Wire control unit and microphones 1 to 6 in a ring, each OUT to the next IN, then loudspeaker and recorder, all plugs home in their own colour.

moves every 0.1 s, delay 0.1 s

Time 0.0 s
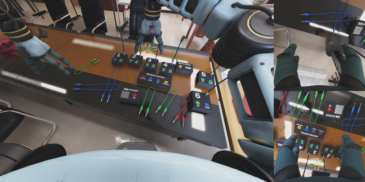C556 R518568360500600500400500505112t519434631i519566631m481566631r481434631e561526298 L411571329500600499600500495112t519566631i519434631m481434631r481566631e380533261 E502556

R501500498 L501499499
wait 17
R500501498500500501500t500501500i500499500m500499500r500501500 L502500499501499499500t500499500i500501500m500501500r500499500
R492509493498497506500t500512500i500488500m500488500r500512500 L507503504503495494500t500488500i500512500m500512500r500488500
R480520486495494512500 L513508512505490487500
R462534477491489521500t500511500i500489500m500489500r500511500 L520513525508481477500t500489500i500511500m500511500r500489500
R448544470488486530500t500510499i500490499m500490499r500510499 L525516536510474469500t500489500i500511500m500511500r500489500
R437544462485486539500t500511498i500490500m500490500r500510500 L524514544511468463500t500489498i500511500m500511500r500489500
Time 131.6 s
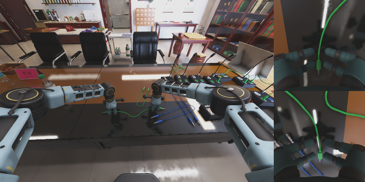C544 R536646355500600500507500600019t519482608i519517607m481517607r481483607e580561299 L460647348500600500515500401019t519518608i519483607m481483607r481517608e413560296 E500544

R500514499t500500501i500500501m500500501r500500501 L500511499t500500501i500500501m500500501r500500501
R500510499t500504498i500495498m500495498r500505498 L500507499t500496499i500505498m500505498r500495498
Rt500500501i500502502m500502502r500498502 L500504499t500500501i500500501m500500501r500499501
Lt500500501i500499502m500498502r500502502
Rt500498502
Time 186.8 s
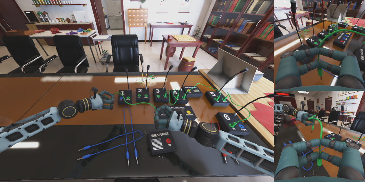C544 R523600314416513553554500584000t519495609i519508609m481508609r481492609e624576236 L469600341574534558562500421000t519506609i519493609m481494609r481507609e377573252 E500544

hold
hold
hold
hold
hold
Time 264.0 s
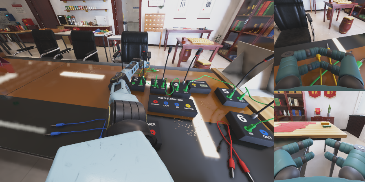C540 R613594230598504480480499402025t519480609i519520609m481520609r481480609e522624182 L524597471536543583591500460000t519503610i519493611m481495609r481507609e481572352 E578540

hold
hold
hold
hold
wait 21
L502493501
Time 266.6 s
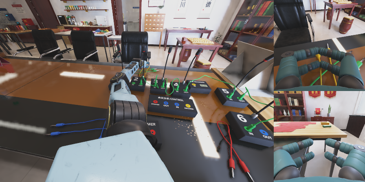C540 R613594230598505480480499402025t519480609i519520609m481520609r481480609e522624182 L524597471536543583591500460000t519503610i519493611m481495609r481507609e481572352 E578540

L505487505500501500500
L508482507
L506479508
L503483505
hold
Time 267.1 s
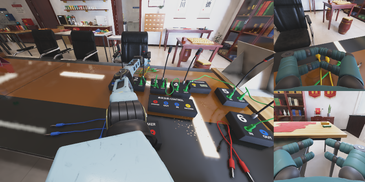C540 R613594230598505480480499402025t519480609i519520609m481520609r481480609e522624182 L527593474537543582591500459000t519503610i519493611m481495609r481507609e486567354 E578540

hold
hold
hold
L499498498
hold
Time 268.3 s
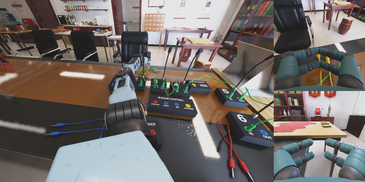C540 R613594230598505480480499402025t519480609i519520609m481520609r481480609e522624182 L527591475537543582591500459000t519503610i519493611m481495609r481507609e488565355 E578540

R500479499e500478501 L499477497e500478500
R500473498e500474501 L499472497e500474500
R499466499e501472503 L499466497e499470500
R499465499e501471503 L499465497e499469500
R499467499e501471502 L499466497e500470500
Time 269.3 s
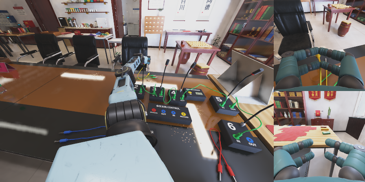C540 R613592230598505480480499402025t519480609i519520609m481520609r481480609e523625183 L527589475537543582591500459000t519503610i519493611m481495609r481507609e488565355 E578540

R500470498e501470501 L499468497e500471500
R500470498e500470501 L499469497e500471500
R499470499e500471501 L499469497e501471500
R499471499e500471501 L499471497e501472500
R499471499e500471501 L499471497e501472500
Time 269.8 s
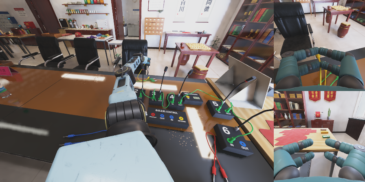C540 R613592230598505480480499402025t519480609i519520609m481520609r481480609e523625183 L527589475537543582591500459000t519503610i519493611m481495609r481507609e488565355 E578540

R499471499e501471501 L499470497e501471500
R499471499e501471501 L499470497e501471500
R499471499e501471501 L499469497e501471500
R499473499e500471500 L499472497e501473500
R499478499e499472498 L499477497e502475500
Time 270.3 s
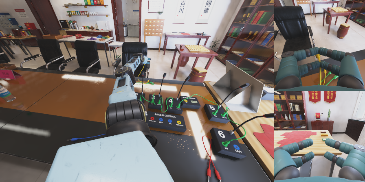C540 R613592230598505480480499402025t519480609i519520609m481520609r481480609e523625183 L527589475537543582591500459000t519503610i519493611m481495609r481507609e488565355 E578540

R499485498e499479498 L499484497
hold
R500496499 L499495497
R500498499
hold
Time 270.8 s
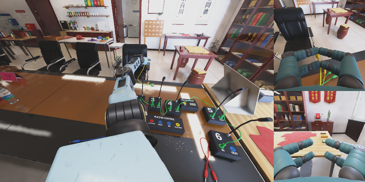C540 R613594230598504480480499402025t519480609i519520609m481520609r481480609e522624182 L527591475537543582591500459000t519503610i519493611m481495609r481507609e488565355 E578540

hold
hold
hold
hold
hold
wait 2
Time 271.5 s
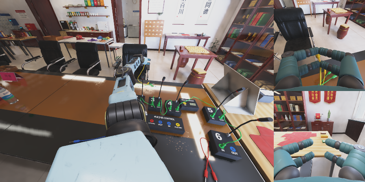C540 R613594230598505480480499402025t519480609i519520609m481520609r481480609e522624182 L527591475537543582591500459000t519503610i519493611m481495609r481507609e488565355 E578540

hold
L497499494499499500500
L498498490498498500500
L499498486497497500500
L499495485498497500500
L497494485498496501500e482508495
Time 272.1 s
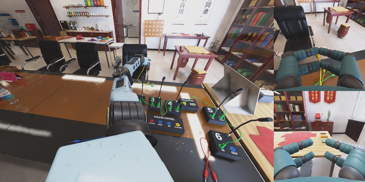C540 R613594230598504480480499402025t519480609i519520609m481520609r481480609e522624182 L527591472535545582592500461000t519503610i519493611m481495609r481507609e485565354 E578540

L495494486499496501500
L495493476496494501500
L492490461493489502500
L487485444490484503500
L483480433489480503500e471525482
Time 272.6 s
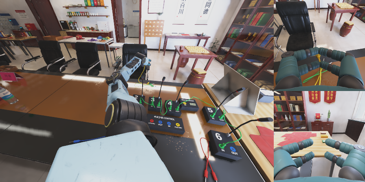C540 R613594230598504480480499402025t519480609i519520609m481520609r481480609e522624182 L525590463528551581595499468000t519503610i519493611m481495609r481507609e476571351 E578540

L478471430490483502500e474521483
L474462433492489501500e477516484
L470451447497501500500e480514485
L468443465503513500500e484510487
L468440481507521499500
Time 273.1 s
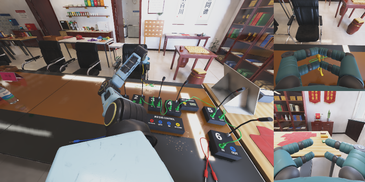C540 R613594230598504480480499402025t519480609i519520609m481520609r481480609e522624183 L515576439515559579598499482000t519503610i519493611m481495609r481507609e465580344 E578540

L471441491509524498500
L475446495509524497500
L478452497509522497500
L481459498508518496500
L483465498507515497500
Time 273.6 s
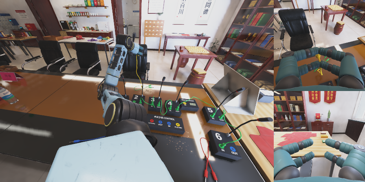C540 R613594230598504480480499402025t519480609i519520609m481520609r481480609e523624182 L506555436541550577588499453000t519503610i519493611m481495609r481507609e464581343 E578540

L486471498505512497500
L489477498504510497500
L492482498503508498500
L494487498503506498500
L496491498
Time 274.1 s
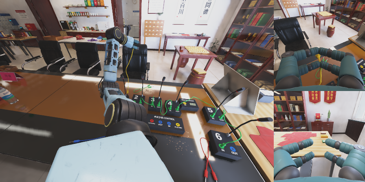C540 R613594230598504480480499402025t519480609i519520609m481520609r481480609e523624182 L501545436555543572580499440000t519503610i519493611m481495609r481507609e466578345 E578540

hold
hold
hold
hold
hold
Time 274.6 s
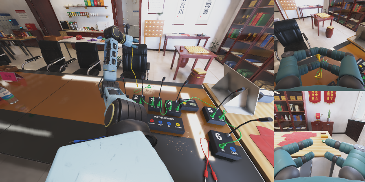C540 R613594230598504480480499402025t519480609i519520609m481520609r481480609e523624182 L501543436556542571579499438000t519503610i519493611m481495609r481507609e466577346 E578540

hold
hold
hold
L499499499
hold
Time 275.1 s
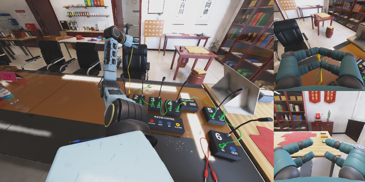C540 R613594230598504480480499402025t519480609i519520609m481520609r481480609e523624182 L501543436556542571579499438000t519503610i519493611m481495609r481507609e466577346 E578540

hold
hold
hold
hold
hold
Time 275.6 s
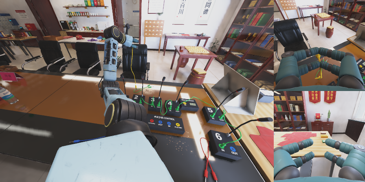C540 R613594230598504480480499402025t519480609i519520609m481520609r481480609e523624182 L500543436556542571579499438000t519503610i519493611m481495609r481507609e466577346 E578540

hold
hold
hold
hold
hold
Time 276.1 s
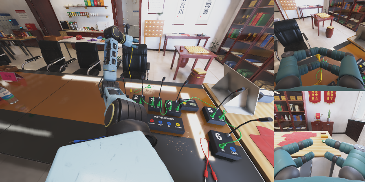C540 R613594230598504480480499402025t519480609i519520609m481520609r481480609e523624182 L500543436556542571579499438000t519503610i519493611m481495609r481507609e466577346 E578540

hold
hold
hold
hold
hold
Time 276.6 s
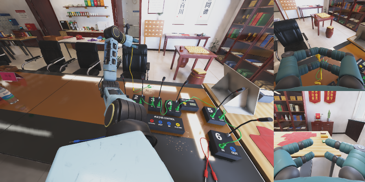C540 R613594230598504480480499402025t519480609i519520609m481520609r481480609e523624182 L500543436556542571579499438000t519503610i519493611m481495609r481507609e466577346 E578540

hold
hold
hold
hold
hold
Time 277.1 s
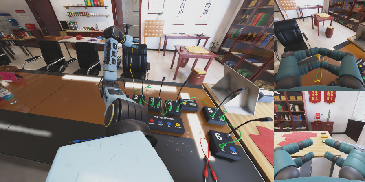C540 R613594230598504480480499402025t519480609i519520609m481520609r481480609e523624182 L500543436556542571579499438000t519503610i519493611m481495609r481507609e466577346 E578540

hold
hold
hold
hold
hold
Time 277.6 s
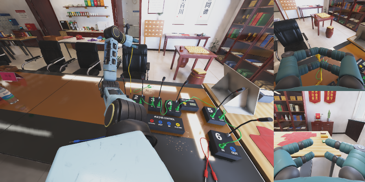C540 R613594230598504480480499402025t519480609i519520609m481520609r481480609e523624182 L500543436556542571579499438000t519503610i519493611m481495609r481507609e466577346 E578540

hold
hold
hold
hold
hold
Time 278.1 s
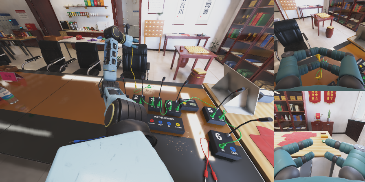C540 R613594230598504480480499402025t519480609i519520609m481520609r481480609e523624182 L500543436556542571579499438000t519503610i519493611m481495609r481507609e466577346 E578540

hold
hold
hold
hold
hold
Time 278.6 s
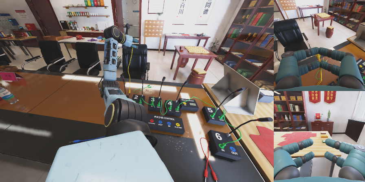C540 R613594230598504480480499402025t519480609i519520609m481520609r481480609e523624182 L500543436556542571579499438000t519503610i519493611m481495609r481507609e466577346 E578540

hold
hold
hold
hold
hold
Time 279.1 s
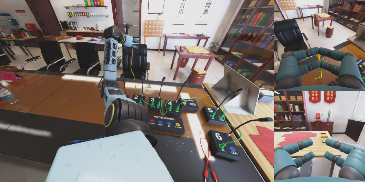C540 R613594230598504480480499402025t519480609i519520609m481520609r481480609e523624182 L500543436556542571579499438000t519503610i519493611m481495609r481507609e466577346 E578540

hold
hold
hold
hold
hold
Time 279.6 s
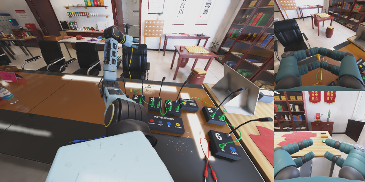C540 R613594230598504480480499402025t519480609i519520609m481520609r481480609e523624182 L500543436556542571579499438000t519503610i519493611m481495609r481507609e466577346 E578540

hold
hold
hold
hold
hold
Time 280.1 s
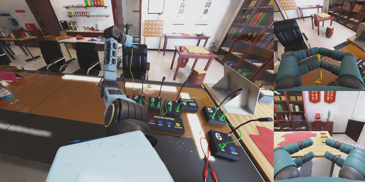C540 R613594230598504480480499402025t519480609i519520609m481520609r481480609e523624182 L500543436556542571579499438000t519503610i519493611m481495609r481507609e466577346 E578540

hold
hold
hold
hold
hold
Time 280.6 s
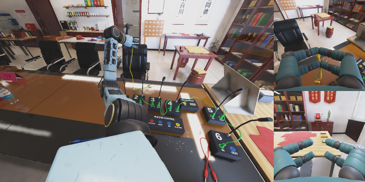C540 R613594230598504480480499402025t519480609i519520609m481520609r481480609e523624182 L500543436556542571579499438000t519503610i519493611m481495609r481507609e466577346 E578540

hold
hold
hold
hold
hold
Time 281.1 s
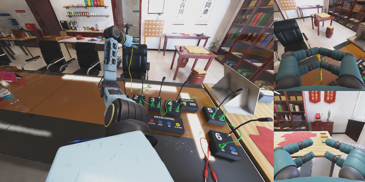C540 R613594230598504480480499402025t519480609i519520609m481520609r481480609e523624182 L500543436556542571579499438000t519503610i519493611m481495609r481507609e466577346 E578540

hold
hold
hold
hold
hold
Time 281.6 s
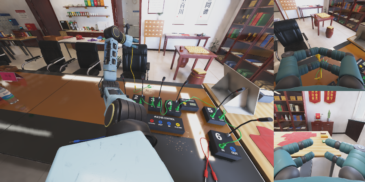C540 R613594230598504480480499402025t519480609i519520609m481520609r481480609e523624182 L500543436556542571579499438000t519503610i519493611m481495609r481507609e466577346 E578540

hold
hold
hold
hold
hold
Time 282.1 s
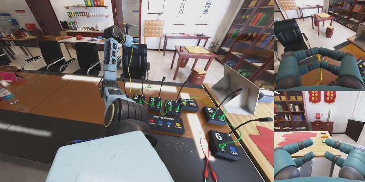C540 R613594230598504480480499402025t519480609i519520609m481520609r481480609e523624182 L500543436556542571579499438000t519503610i519493611m481495609r481507609e466577346 E578540

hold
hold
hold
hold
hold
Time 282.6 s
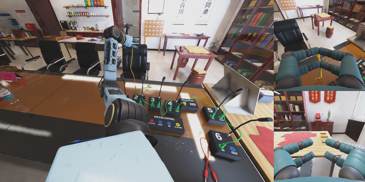C540 R613594230598504480480499402025t519480609i519520609m481520609r481480609e523624182 L500543436556542571579499438000t519503610i519493611m481495609r481507609e466577346 E578540

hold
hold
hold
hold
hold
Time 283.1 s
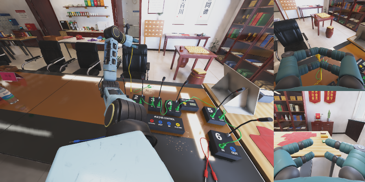C540 R613594230598504480480499402025t519480609i519520609m481520609r481480609e523624182 L500543436556542571579499438000t519503610i519493611m481495609r481507609e466577346 E578540

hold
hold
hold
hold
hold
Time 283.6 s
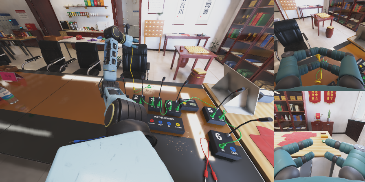C540 R613594230598504480480499402025t519480609i519520609m481520609r481480609e523624182 L500543436556542571579499438000t519503610i519493611m481495609r481507609e466577346 E578540

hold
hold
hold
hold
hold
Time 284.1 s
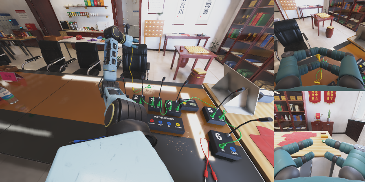C540 R613594230598504480480499402025t519480609i519520609m481520609r481480609e523624182 L500543436556542571579499438000t519503610i519493611m481495609r481507609e466577346 E578540

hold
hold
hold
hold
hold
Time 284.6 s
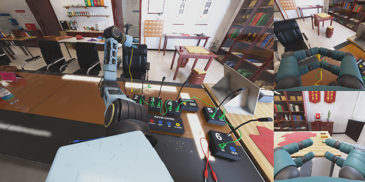C540 R613594230598504480480499402025t519480609i519520609m481520609r481480609e523624182 L500543436556542571579499438000t519503610i519493611m481495609r481507609e466577346 E578540

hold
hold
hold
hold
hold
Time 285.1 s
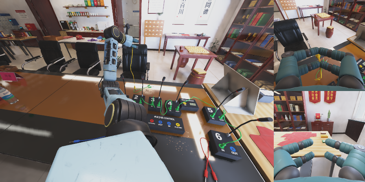C540 R613594230598504480480499402025t519480609i519520609m481520609r481480609e523624182 L500543436556542571579499438000t519503610i519493611m481495609r481507609e466577346 E578540

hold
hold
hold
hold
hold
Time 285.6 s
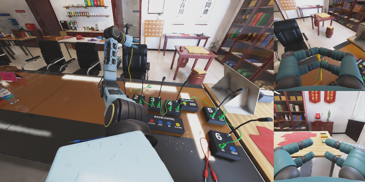C540 R613594230598504480480499402025t519480609i519520609m481520609r481480609e523624182 L500543436556542571579499438000t519503610i519493611m481495609r481507609e466577346 E578540

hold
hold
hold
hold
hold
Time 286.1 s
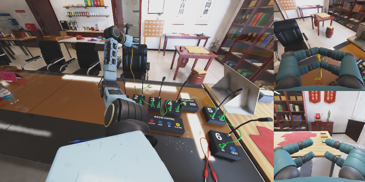C540 R613594230598504480480499402025t519480609i519520609m481520609r481480609e523624182 L500543436556542571579499438000t519503610i519493611m481495609r481507609e466577346 E578540

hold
B498500502
B491502510
B480504522
B468506535
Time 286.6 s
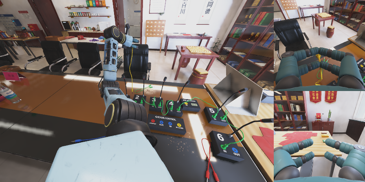C540 R613595230598505480480499402025t519480609i519520609m481520609r481480609e521624182 L500543436556542571579500438000t519503610i519493611m481495609r481507609e466577346 E578540

B457507547
L495498499 B448508557
L498498498 B441509564
Le497497500 B437509569
B435509572
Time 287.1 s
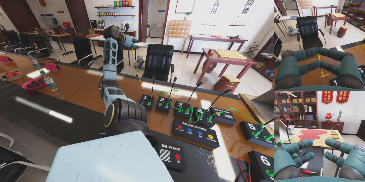C540 R613594230598504480480499402025t519480609i519520609m481520609r481480609e524624181 L500543436556542571579499438000t519503610i519493611m481495609r481507609e472577346 E578540

B435509572
B438509569
B442509564
B449508556
B458507547
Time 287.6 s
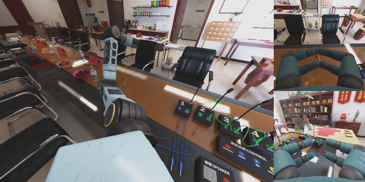C540 R614594230598504480480499402025t519480609i519520609m481520609r481480609e525624181 L501543436557542571579499438000t519503610i519493611m481495609r481507609e472577346 E578540

B469505535
L505499499500500501500 B481504522
B492502509
hold
hold
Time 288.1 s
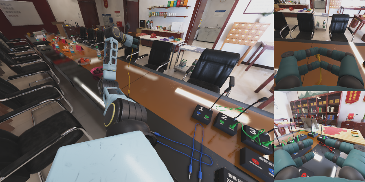C540 R614594230598504480480499402025t519480609i519520609m481520609r481480609e524624182 L501543436557542571578499438000t519503610i519493611m481495609r481507609e467576346 E578540

hold
hold
hold
hold
L500499498
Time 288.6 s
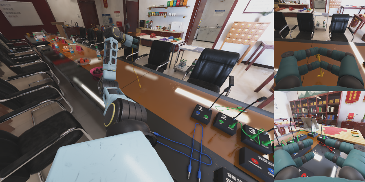C540 R613594230598504480480499402025t519480609i519520609m481520609r481480609e523624182 L501543436556542571579500438000t519503610i519493611m481495609r481507609e466576346 E578540

hold
hold
hold
hold
hold
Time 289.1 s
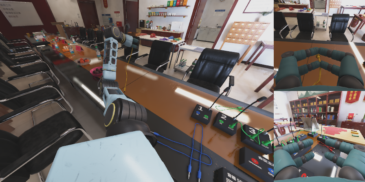C540 R613594230598504480480499402025t519480609i519520609m481520609r481480609e523624182 L500543436556542571579500438000t519503610i519493611m481495609r481507609e465576346 E578540

hold
hold
hold
hold
hold
